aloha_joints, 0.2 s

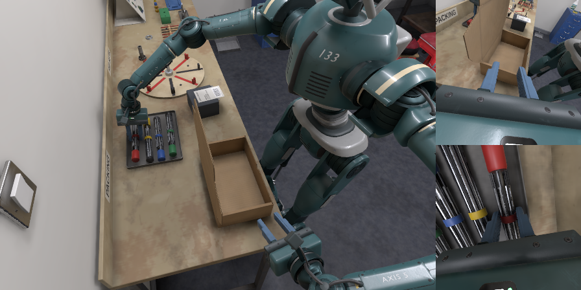R joints 75 36 -104 49 -76 54 -68, 607 -318 23, 16 15 -98, 97 -23 12, 29. L joints 87 82 -111 99 -20 67 -107, 375 274 213, -2 -93 -38, -100 2 1, 34. Torso joints 447. Base. Camera 594 487 849, -25 -59 -77, -91 41 -2
[1.523, 1.428, -1.938, 1.727, -0.340, 1.164, -1.859, 0.31, 1.314, 0.621, -1.820, 0.853, -1.334, 0.946, -1.182, 0.27, 0.447, 0.000, 0.000, 0.000]

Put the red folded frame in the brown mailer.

[1.523, 1.428, -1.938, 1.727, -0.340, 1.164, -1.859, 0.31, 1.316, 0.623, -1.821, 0.859, -1.336, 0.946, -1.179, 0.20, 0.447, 0.000, 0.000, 0.000]
